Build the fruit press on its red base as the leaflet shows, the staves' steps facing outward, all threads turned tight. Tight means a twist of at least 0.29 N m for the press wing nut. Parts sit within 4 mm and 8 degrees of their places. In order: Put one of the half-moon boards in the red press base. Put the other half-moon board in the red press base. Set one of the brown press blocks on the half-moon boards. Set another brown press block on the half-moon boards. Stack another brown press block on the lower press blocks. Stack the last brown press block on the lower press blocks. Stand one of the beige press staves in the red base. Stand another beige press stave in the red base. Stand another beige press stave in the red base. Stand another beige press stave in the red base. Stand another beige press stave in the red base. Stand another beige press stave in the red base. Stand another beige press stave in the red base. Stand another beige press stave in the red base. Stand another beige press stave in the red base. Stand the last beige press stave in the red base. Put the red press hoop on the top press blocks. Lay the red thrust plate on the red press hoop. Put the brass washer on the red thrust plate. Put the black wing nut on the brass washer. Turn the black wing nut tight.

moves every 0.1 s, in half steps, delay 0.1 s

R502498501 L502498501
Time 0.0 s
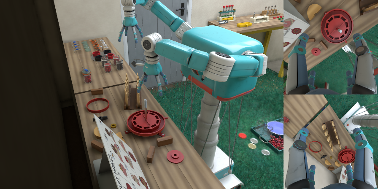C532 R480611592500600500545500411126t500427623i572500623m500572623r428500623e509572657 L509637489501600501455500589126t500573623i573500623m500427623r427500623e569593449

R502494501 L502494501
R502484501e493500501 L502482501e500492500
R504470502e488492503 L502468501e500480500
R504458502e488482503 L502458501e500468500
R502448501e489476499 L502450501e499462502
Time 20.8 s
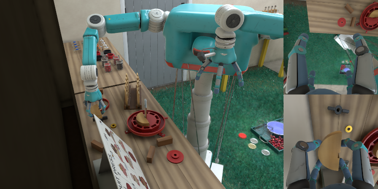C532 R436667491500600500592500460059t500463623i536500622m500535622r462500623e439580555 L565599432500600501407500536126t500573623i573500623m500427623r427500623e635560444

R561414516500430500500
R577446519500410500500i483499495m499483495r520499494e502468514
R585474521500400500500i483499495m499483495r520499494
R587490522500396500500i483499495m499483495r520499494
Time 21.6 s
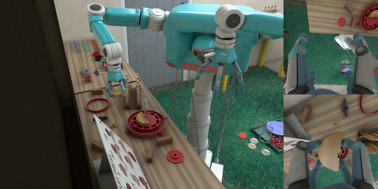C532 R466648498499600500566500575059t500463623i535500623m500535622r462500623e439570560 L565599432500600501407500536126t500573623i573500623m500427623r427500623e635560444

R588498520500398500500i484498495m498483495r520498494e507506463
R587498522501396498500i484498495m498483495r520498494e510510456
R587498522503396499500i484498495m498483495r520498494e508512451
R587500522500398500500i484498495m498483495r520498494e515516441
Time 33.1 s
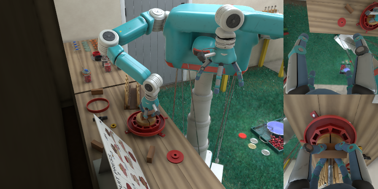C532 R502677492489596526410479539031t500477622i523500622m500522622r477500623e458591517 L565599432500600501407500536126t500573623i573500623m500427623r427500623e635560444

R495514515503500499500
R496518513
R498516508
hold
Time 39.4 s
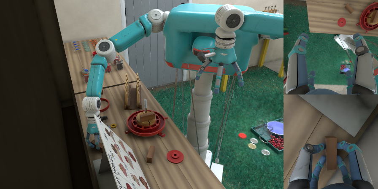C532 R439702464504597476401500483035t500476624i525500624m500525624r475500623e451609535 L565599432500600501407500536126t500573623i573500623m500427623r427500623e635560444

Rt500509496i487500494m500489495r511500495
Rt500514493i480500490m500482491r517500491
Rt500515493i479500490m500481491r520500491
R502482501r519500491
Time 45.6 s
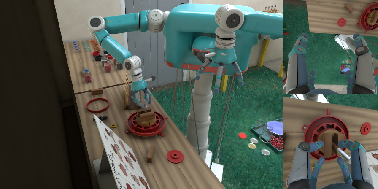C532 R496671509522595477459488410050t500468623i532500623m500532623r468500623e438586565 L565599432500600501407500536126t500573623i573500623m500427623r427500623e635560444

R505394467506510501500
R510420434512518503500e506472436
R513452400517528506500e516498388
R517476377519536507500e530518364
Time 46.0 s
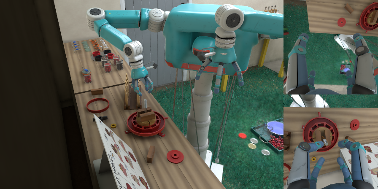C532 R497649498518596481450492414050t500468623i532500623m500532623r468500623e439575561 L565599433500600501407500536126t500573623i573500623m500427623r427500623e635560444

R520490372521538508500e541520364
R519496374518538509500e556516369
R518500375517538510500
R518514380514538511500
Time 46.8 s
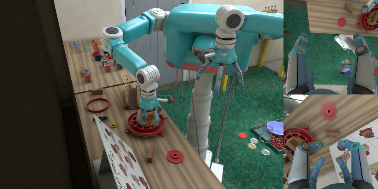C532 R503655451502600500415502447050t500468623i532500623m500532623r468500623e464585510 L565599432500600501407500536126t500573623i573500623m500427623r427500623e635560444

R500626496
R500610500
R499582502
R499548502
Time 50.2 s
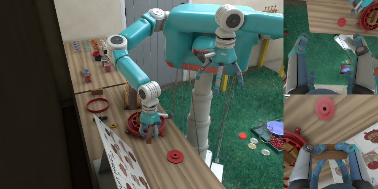C532 R503672448500600499414500449031t500478622i522500622m500523623r477500622e468592508 L565599432500600501407500536126t500573623i573500623m500427623r427500623e635560444

R491398542502486501500
R484422570502476501500
R478454596500468500500
R475480612500464500500
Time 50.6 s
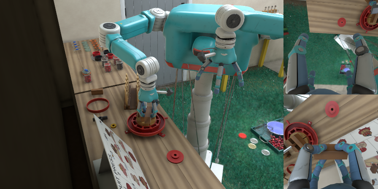C532 R502648454500600499418500443031t500478622i522500622m500523623r477500622e460580514 L565599432500600501407500536126t500573623i573500623m500427623r427500623e635560444

R472492618500462500500
R473496616502460501500e452478581
R475498612502462501500
R479512599500468500500
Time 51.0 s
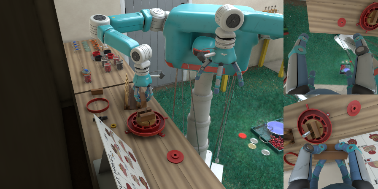C532 R495644481499600499440499420031t500478622i522500622m500523623r477500622e447575532 L564599432500600501407500536126t500573623i573500623m500427623r427500623e635560444

R482538578500474500500
R487568554502482501500
R493592528502490501500
R499592511
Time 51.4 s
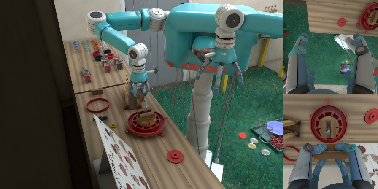C532 R491653498499600499457499410031t500478622i522500622m500523623r477500622e442577545 L565599433500600501407500536126t500573623i573500623m500427623r427500623e635559444

R500572504
R501540503
R501514503
hold
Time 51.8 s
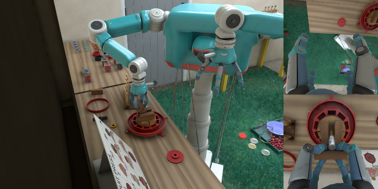C532 R491669500499600500458499409031t500478622i522500622m500523623r477500622e442586544 L564599432500600501407500536126t500573623i573500623m500427623r427500623e635559444

hold
R510508503501500498500
R520518505
R519520507499500497500
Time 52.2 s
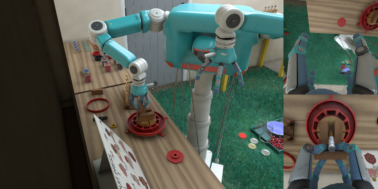C532 R491669500499600500458499409031t500478622i522500622m500523623r477500622e443587543 L565599432500600501407500536126t500573623i573500623m500427623r427500623e635559444

R512518503
R505510504
hold
hold
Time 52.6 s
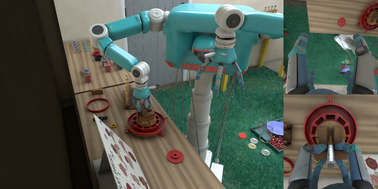C532 R494674500500600500458500409031t500478622i522500622m500523623r477500622e443591542 L565599432500600501407500536126t500573623i573500623m500427623r427500623e635559444

R502496501
Rt500509497i487500495m499486494r514500495
Rt500503499i495500498m500495498r505500498
Rt500499500i501500500m500501500r499500500
Rt500498500i502500500m500502500r498500500
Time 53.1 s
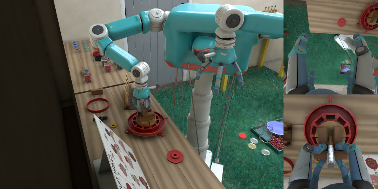C532 R494674500501600500458500409033t500477623i523500623m500524623r476500623e443591542 L565599432500600501407500536126t500573623i573500623m500427623r427500623e635559444

Rt500497500i503500500m500503500r497500500
Rt500496500i504500500m500504500r496500500
Rt500494500i506500500m500506500r494500500
hold
Rm500503500r498500500
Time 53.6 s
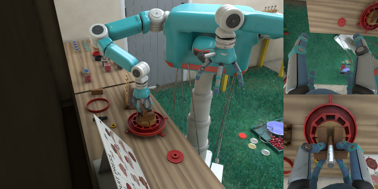C532 R494674500501600500458500409042t500473623i527500623m500528623r472500623e443591542 L565599432500600501407500536126t500573623i573500623m500427623r427500623e635559444

hold
hold
R501488503
R501476503
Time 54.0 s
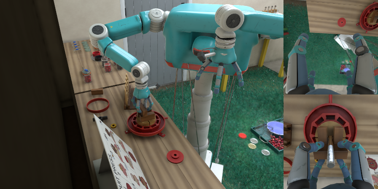C532 R494674500501600500458500409048t500469623i531500623m500531623r469500623e443591542 L565599432500600501407500536126t500573623i573500623m500427623r427500623e635559444

R499460502e497472501
R499448502e497462501
R501424503
R499408502
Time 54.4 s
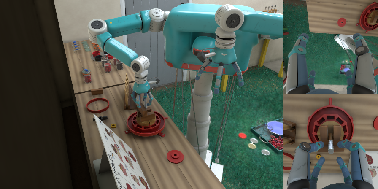C532 R494667500501600500458500409048t500469623i531500623m500531623r469500623e443585543 L565599432500600501407500536126t500573623i573500623m500427623r427500623e635560444

R501418503
R501440503
R501470503
R500488500
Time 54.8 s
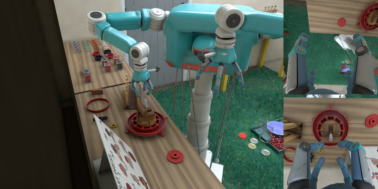C532 R495649501501600499458500409048t500469623i531500623m500531623r469500623e442576545 L565599433500600501407500536126t500573623i573500623m500427623r427500623e635559444

hold
hold
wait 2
R501500503
hold
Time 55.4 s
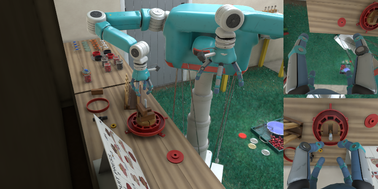C532 R494649500501600499458500409048t500469623i531500623m500531623r469500623e442575546 L565599432500600501407500536126t500573623i573500623m500427623r427500623e635559444

hold
hold
B499500496
B495500486
B490500469
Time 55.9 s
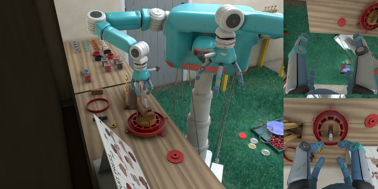C532 R494649501501600500458500409048t500469623i531500623m500531623r469500623e442575546 L564599432500600501407500536126t500573623i573500623m500427623r427500623e635559444

R500496509 L500494509 B485500453
B481499443
R501498503500502500500 L499498502 B477497432
R500498500 B476496423
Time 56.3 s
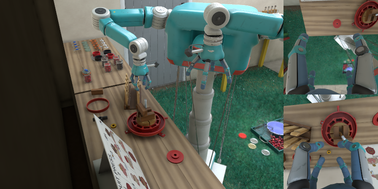C532 R493649516501600499449500414048t500469623i531500623m500531623r469500623e446575567 L555599441500600501411500546126t500573623i573500623m500427623r427500623e626559444

L498500499 B477495414
B478494412
B480492417
B484490427
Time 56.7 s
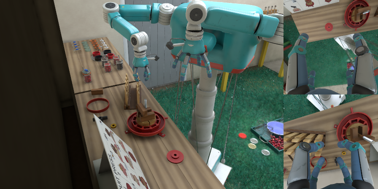C532 R494649540501600499435500424048t500469623i531500623m500531623r469500623e455575597 L543599455500600501420500560126t500573623i573500623m500427623r427500623e613560447

L501498498 B489488443
L499498497 B493487465
hold
R502498496 L504498497
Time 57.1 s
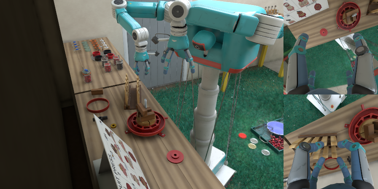C532 R495649555501600499426500433048t500469623i531500623m500531623r469500623e464575618 L532599465501600501428500569126t500573623i573500623m500427623r427500623e600559448

L507496499
R504496502
R502496501500498500500
hold
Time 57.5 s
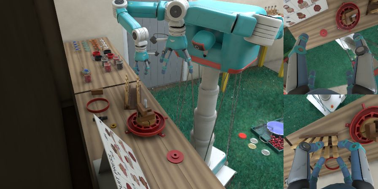C532 R495649557501600499424500435048t500469623i531500623m500531623r469500623e465575619 L531599466501600501429500571126t500573623i573500623m500427623r427500623e599559447

hold
hold
hold
R479508512500512500500t500498500i501500500m500501500r498500500 B500500500
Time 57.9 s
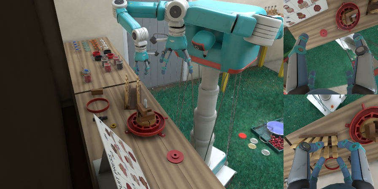C532 R495649556501600500425500434048t500469623i531500623m500531623r469500623e465575619 L531599465501600501429500571126t500573623i573500623m500427623r427500623e599559447

R451522523500526500500
R424536532500540500500
R410542543500548500500m500501500
R403544549500552500500
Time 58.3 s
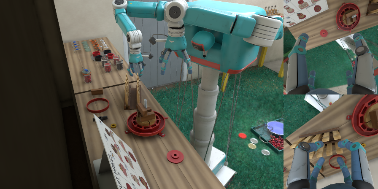C532 R484654560501600500414501448050t500468623i532500623m500532623r468500623e466576626 L530600465501600501429500571126t500573623i573500623m500427623r427500623e599559447

R397546548500554500500
R396548545500556500500
R398548546500554500500
R398548546501554503500e501514503
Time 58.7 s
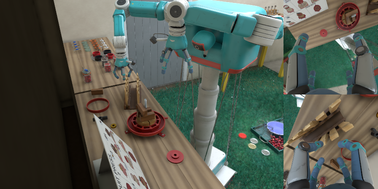C532 R463665571501600500401501486051t500468623i532500623m500532623r467500623e468578635 L531599465501600501429500571126t500573623i573500623m500427623r427500623e599559447

R398546546501554503500
R398546546500554500500
R398548546500554500500
R398548546499554502500
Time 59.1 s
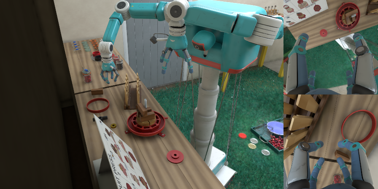C532 R443674580500600500402500522051t500468623i532500623m500532623r467500623e468582635 L531599466501600501429500571126t500573623i573500623m500427623r427500623e600559447

R403544544499552502500
R424534537502540501500
R445524527502528501500
R472510513499516502500
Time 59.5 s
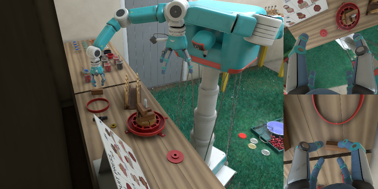C532 R421685591501600500420501559051t500468623i532500623m500532623r467500623e467592629 L531599466501600501429500571126t500573623i573500623m500427623r427500623e600559447

R491500505
hold
hold
hold
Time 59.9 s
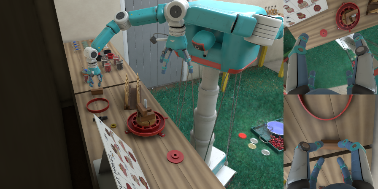C532 R417687593500600500424501565051t500468623i532500623m500532623r467500623e467595627 L531599466501600501429500571126t500573623i573500623m500427623r427500623e599559447

hold
R500514509
R499532515
R500546513
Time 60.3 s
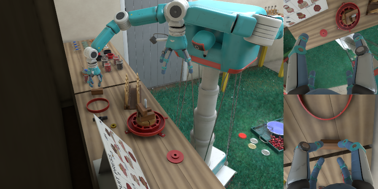C532 R417688593500600500424500565051t500468623i532500623m500532623r467500623e467596627 L531599465501600501429500571126t500573623i573500623m500427623r427500623e599559447

R501548507
R501540503
R502526501
R502512501
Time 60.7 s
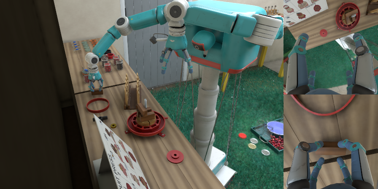C532 R417697595500600500424500565051t500468623i532500623m500532623r467500623e469603624 L531599466501600501429500571126t500573623i573500623m500427623r427500623e599559447

hold
hold
hold
hold
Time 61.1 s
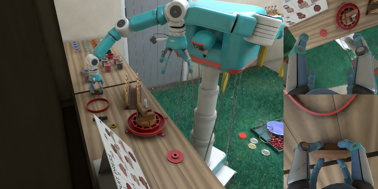C532 R417700595500600500424500565051t500468623i532500623m500532623r467500623e469605623 L531599466501600501429500571126t500573623i573500623m500427623r427500623e599559447

hold
R499494502
hold
hold
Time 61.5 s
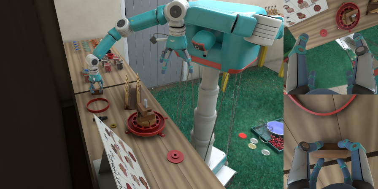C532 R417700595500600500424500565051t500468623i532500623m500532623r467500623e469605623 L531599466501600501429500571126t500573623i573500623m500427623r427500623e599559447

hold
Rt500508500i492500500m500492500r508500500
Rt500511500i488500500m500488500r511500500
Rt500511500i488500500m500488500r511500500
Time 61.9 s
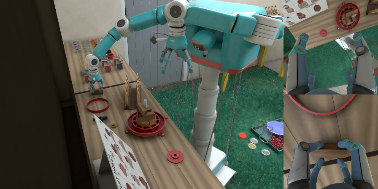C532 R416700595500600500424500565049t500469623i531500623m500531623r468500623e469605623 L531599466501600501429500571126t500573623i573500623m500427623r427500623e599559447

Rt500511500i489500500m500489500r512500500
Rt500503498i494500497m500494497r505500498
Rt500507496i487500493m500486493r512500494
Rt500511493i481500489m500480489r519500490
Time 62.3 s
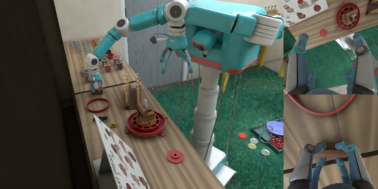C532 R416700595500600500424500565034t500477624i523500625m500524625r475500624e469605623 L531599466501600501429500571126t500573623i573500623m500427623r427500623e599559447

Ri482500491m500481490r518500491
R502482501m500482491r516500492
R502456501i483500492
R501424503m500483492
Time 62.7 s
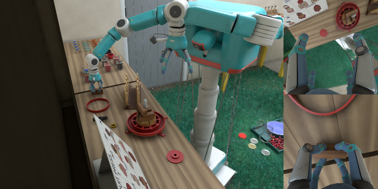C532 R417700595500600500424500565032t500478622i522500622m500523623r477500622e469604623 L531599466501600501429500571126t500573623i573500623m500427623r427500623e599559447

R502398501
R502380501
R502374501
R502374501
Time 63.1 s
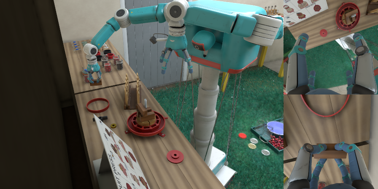C532 R416682595500600500424500565032t500478622i522500622m500523623r477500622e468590632 L531599466501600501429500571126t500573623i573500623m500427623r427500623e599559447

R502374501e507432523
R506378496502502501500
R519382485502508501500
R539402465499516502500
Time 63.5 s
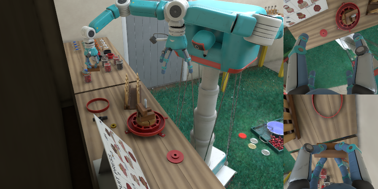C532 R417652594499600500424500565031t500478622i522500622m500523622r477500622e470575638 L531599466501600501429500571126t500573623i573500623m500427623r427500623e599559447

R562430445498524504500
R579458429498530504500
R587482420496534505500
R589494416496534505500
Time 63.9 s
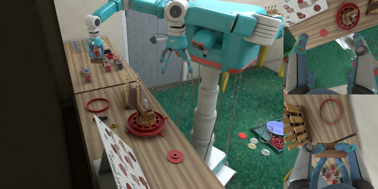C532 R429637583497600499436498577031t500478622i522500622m500523622r477500622e472567640 L531599466501600501429500571126t500573623i573500623m500427623r427500623e599559447

R591498417496536505500
R590498419496536505500e485500457
R591498417494536504500
R591496417494536504500
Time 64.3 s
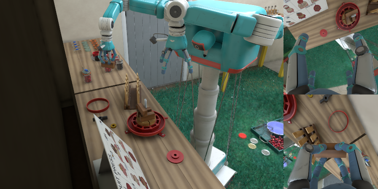C532 R445637567493600498455499589031t500478622i522500622m500523622r477500622e469567634 L531599466501600501429500571126t500573623i573500623m500427623r427500623e599559447

R590496419494536504500
R588498418494536504500
R589498416494536504500e489508408
R591498417492536503500
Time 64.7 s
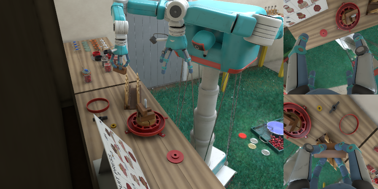C532 R464637548489599496480502598031t500478622i522500622m500523622r477500622e465570619 L531599466501600501429500571126t500573623i573500623m500427623r427500623e599559447

R590496419492536503500
R590496419492536503500
R590496419491536505500
R590504419491536505500
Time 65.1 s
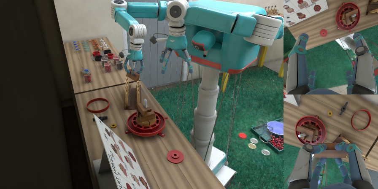C532 R486637527484599494509508599031t500478622i522500622m500523622r477500622e466572596 L531599466501600501429500571126t500573623i573500623m500427623r427500623e599559447

R587512420492536503500
R575536432492530503500
R559568446492522503500
R538594467495514502500e530554452
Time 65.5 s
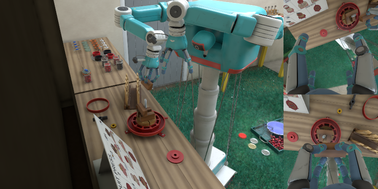C532 R502639511480598493531513594031t500478622i522500622m500523622r477500622e474577572 L531599465501600501429500571126t500573623i573500623m500427623r427500623e599559447

R517608488498508499500
R505598498498502499500
R502572501
R501542503
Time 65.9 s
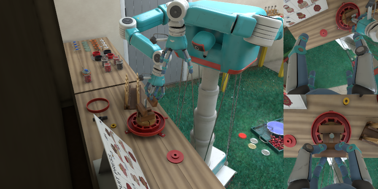C532 R508661505478597493540516590031t500478622i522500622m500523622r477500622e479590565 L531599465501600501429500571126t500573623i573500623m500427623r427500623e599560447

R501516503
Rm501483492r515499494
hold
hold
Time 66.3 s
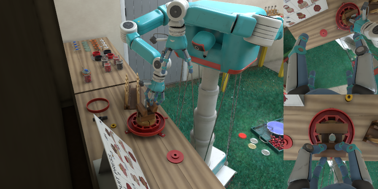C532 R508669505478597492539516591031t500478622i522500622m500523622r477500622e480594565 L531599466501600501429500571126t500573623i573500623m500427623r427500623e599560447

R491502500
R480508499501500498500
R482512500
R491510500
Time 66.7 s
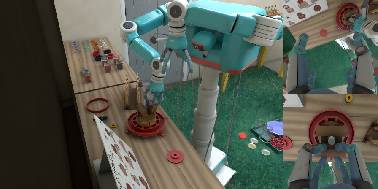C532 R506670505479597492539516591031t500478622i522500622m500523622r477500622e479594565 L531599466501600501429500571126t500573623i573500623m500427623r427500623e599560447

R497504501
R500500500i483499492m501483492r515499494
Ri483499492m501483492r515499494
Ri483499492m501483492r515499494
